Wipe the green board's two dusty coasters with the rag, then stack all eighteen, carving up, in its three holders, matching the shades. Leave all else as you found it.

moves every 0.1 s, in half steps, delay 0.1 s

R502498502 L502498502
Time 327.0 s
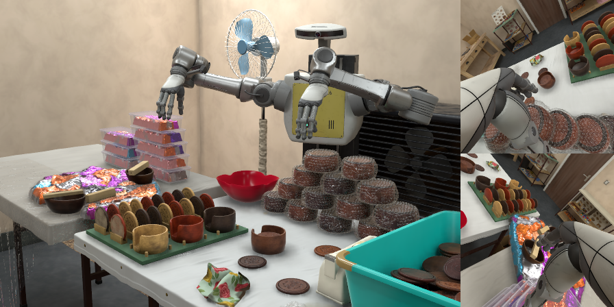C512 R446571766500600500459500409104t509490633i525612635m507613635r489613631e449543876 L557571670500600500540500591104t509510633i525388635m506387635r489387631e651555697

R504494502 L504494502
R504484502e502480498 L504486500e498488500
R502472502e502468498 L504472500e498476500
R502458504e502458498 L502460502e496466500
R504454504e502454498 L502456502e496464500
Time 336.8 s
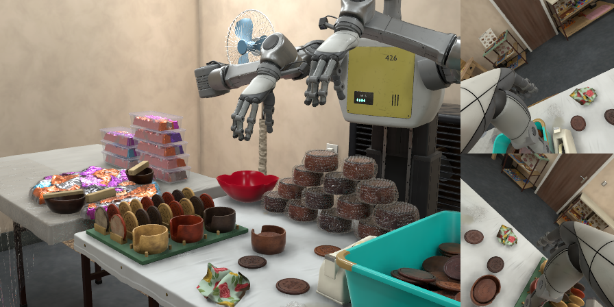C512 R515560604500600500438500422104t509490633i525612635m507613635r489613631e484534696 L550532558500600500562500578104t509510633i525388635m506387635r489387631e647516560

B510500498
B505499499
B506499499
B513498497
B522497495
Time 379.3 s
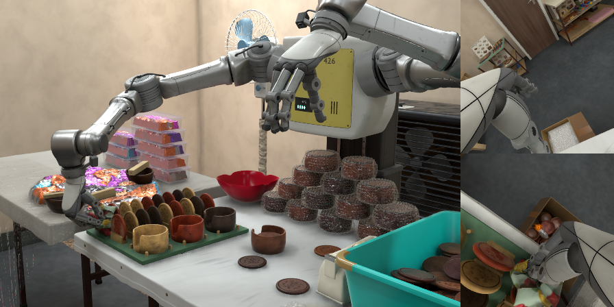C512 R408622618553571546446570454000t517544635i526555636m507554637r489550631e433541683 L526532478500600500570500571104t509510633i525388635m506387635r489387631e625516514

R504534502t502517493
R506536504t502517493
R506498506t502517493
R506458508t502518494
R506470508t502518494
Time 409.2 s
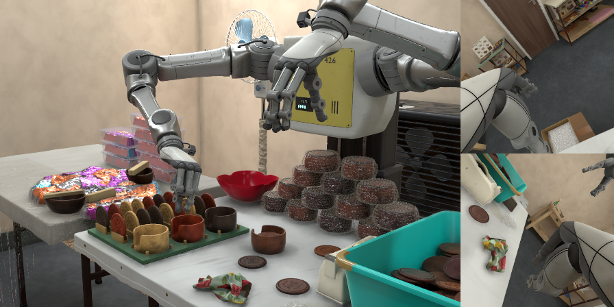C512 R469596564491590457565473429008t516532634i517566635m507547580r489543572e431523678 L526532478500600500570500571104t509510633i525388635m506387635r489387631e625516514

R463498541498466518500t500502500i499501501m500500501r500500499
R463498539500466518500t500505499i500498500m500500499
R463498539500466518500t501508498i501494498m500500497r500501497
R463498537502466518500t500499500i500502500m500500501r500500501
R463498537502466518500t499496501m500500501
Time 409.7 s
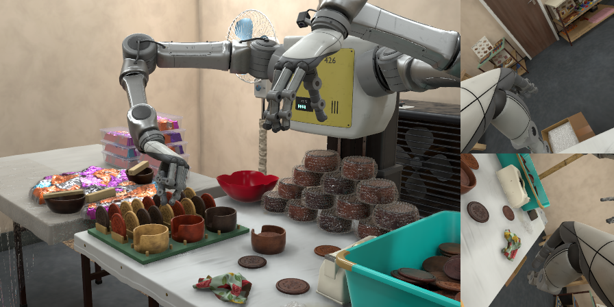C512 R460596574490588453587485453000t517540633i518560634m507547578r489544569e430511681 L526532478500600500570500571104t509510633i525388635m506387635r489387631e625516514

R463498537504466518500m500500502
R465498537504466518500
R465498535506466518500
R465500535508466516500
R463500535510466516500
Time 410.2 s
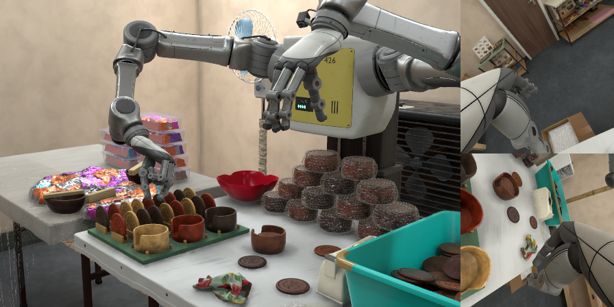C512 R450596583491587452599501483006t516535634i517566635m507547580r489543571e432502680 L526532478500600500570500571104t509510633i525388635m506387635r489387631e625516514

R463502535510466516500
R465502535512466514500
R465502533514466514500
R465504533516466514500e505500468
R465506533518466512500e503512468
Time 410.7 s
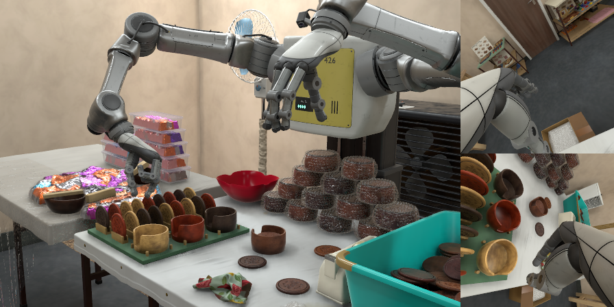C512 R441597592494591459598514516006t516535634i517566635m507547580r489543572e433498675 L526532478500600500570500571104t509510633i525388635m506387635r489387631e625516514

R465508533520468510500e501524466
R465510533522468508500e503524462
R465512533524468508500e507520452
R465514531524470508500e507526450
R467518529526472506500e509534446
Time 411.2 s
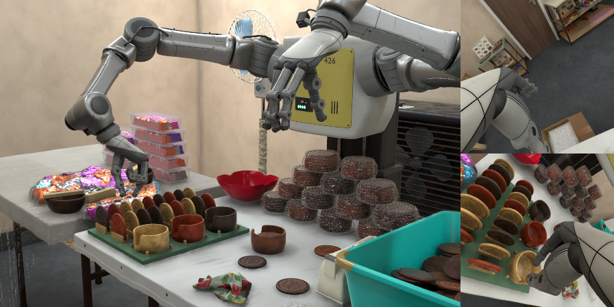C512 R431600602498597475587514547006t516535634i517566635m507547580r489543572e434503668 L526532478500600500570500571104t509510633i525388635m506387635r489387631e625516514

R465522531530474503500e513538440
R465524529532476501500e515552436
R468528527530480499500e515562442
R482534518520488502500
R494536508
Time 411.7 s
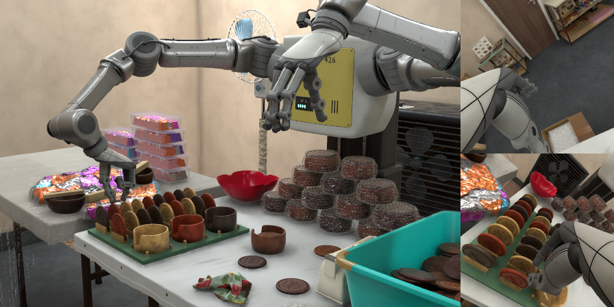C512 R423607609501600499576500565006t516535634i517566635m507547580r489543572e436514656 L526532478500600500570500571104t509510633i525388635m506387635r489387631e625515514

R502524502
hold
hold
hold
R502516504t501503500i500498500
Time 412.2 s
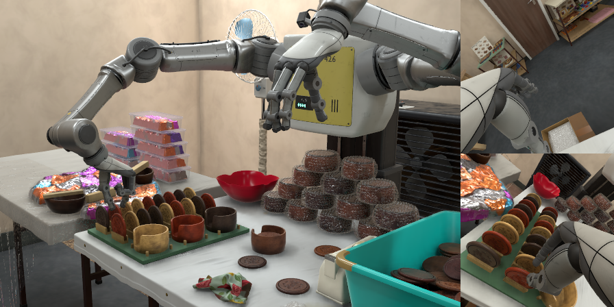C512 R423610609500600500576500565006t516535634i517566635m507547580r489543572e437516655 L526532478500600500570500571104t509510633i525388635m506387635r489387631e625515514

R504532504t501504500i500496500
R504534504t501504500
R504526504500498500500t500504500i500496500
R504514504i500496500
R504504504500500500500t500503500i500496500
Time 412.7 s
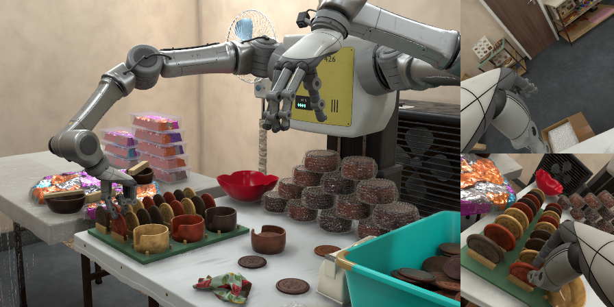C512 R423618610500600500575500566000t517539634i517561635m507547580r489543572e437521654 L526532478500600500570500571104t509510633i525388635m506387635r489387631e625515514

R502498502t500499500i500498500
Rt501505498i501495498m500500499r500500499
Rt501511496i502491496m500500496r500500497
R500488502t501515495i502488495
R502472502t501514495m500500497r500500497
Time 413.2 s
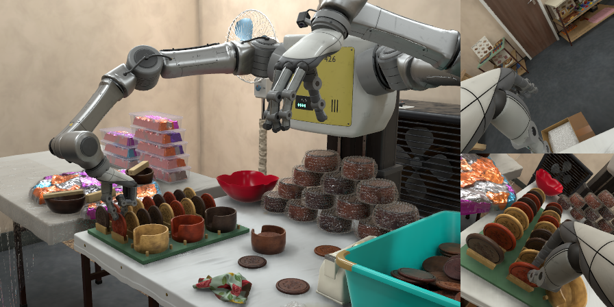C512 R423617610500600500575500566000t517541634i518559635m507547577r489543569e437521654 L526532478500600500570500571104t509510633i525388635m506387635r489387631e625515514

R502452504t501513496m500500497r500500497
R502438504498500502500t501512496m500500497r500500497
R512426510490500510500t501512496m500500497r500500497
R528424517482500520500t501512496m500500497r500501497
R556438521478500524500t501512496m500500497r500501497e493406564
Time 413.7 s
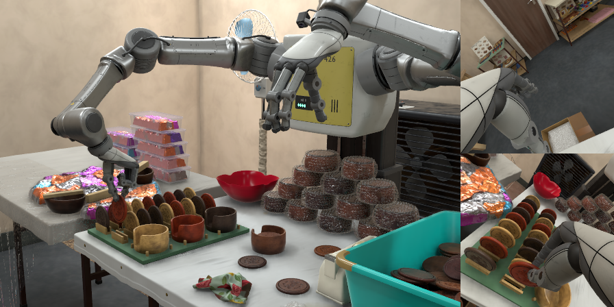C512 R426601611491599493575511566000t517541634i518559635m507547573r489544564e435504664 L526532478500600500570500571104t509510633i525388635m506387635r489387631e625515514

R580460520478500524500t501512496m500500497r500501497e501420554
R596482518480500520500t501512496m500500497
R604496514482500518500t501512496m500501497r500501498
R606504514484500516500t501512496
R608508514484500516500t501512496r500502499
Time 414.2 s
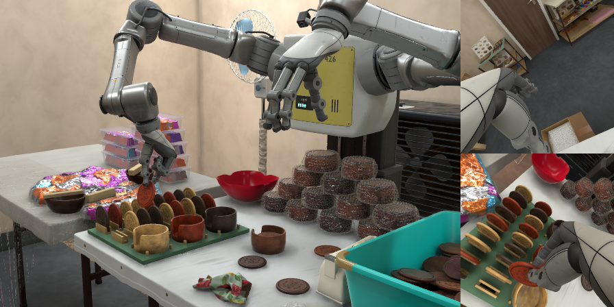C512 R450596614471592475569538561000t517541634i518559635m507548568r489545561e436487672 L526532478500600500570500571104t509510633i525388635m506387635r489387631e625515514

R606510516484500516500t501512496e510486474
R600514514484500514500t501512496e513494458
R574528511488500510500t501512496e513504448
R548538507494500506500t501512496
R524526506t501512496
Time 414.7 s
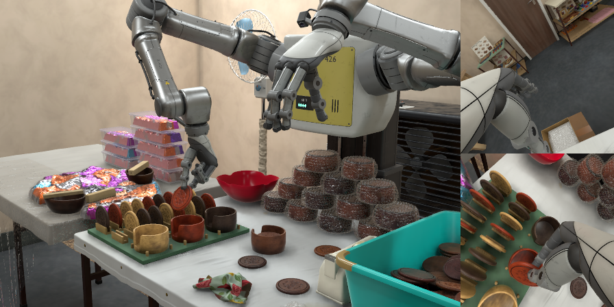C512 R472602616459584465563554555000t517541634i518559635m507549568r489547560e440485660 L527532478500600500570500571104t509510633i525388635m506387635r489387631e625515514

R508508504498500500500t501512496
Rt501512496
Rt501512496
R500502504t501512496
R500520502t501512496
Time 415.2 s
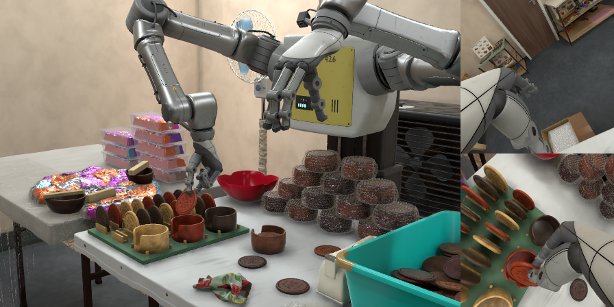C512 R473604616459584464563555555000t517541634i518559635m507549568r489547560e440486659 L526532478500600500570500571104t509510633i525388635m506387635r489387631e625515514

R498540500t501512496
R498550500t501512496
R498550500500500500500t501512496
R498542502t501512496
R498530500t501509497i502491497
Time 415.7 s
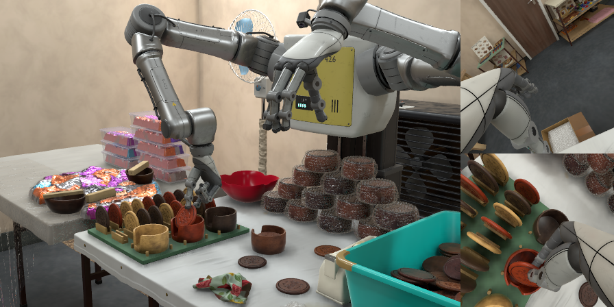C512 R472616616459584465563554555000t517541634i518559635m507549568r489547560e439495654 L526532478500600500570500571104t509510633i525388635m506387635r489387631e625515514

R500516502t500503499i500497499
Rt500499500i500501500
hold
Rt500499500i500501500
hold
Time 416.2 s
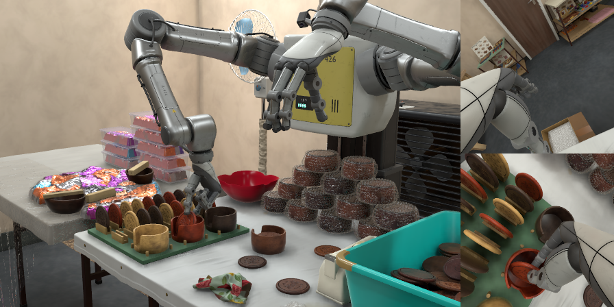C512 R472618615459584464563554555000t517539634i517561635m507549568r489547560e439497653 L526532478500600500570500571104t509510633i525388635m506387635r489387631e625515514

Rt500497500i500503500
Ri499503500
hold
hold
hold
hold
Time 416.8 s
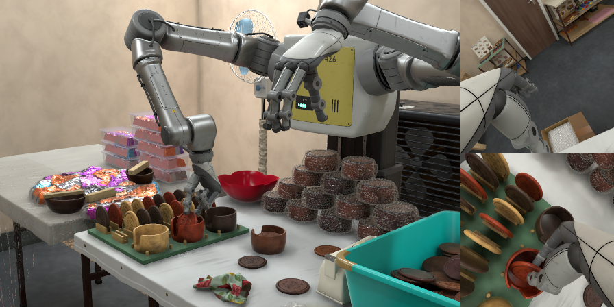C512 R472618615459584464563554555004t516536634i517564635m507549568r489547560e439497653 L526532478500600500570500571104t509510633i525388635m506387635r489387631e625515514

hold
hold
R510484510506500492500
R516466520514500486500m500500501
R498446522520500480500
